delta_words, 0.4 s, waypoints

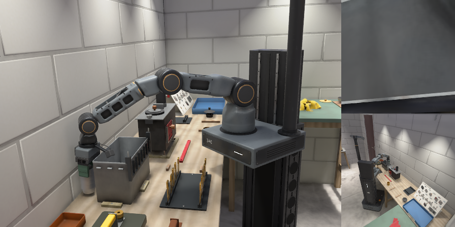R -338 490 1047, -12 99 3, -23 0 -97, 54. Base. Camera 594, -1 26 97, 100 4 0

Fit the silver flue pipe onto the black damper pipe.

R right 17 up 148 away 12 tipaway 0 close 13 B500500500
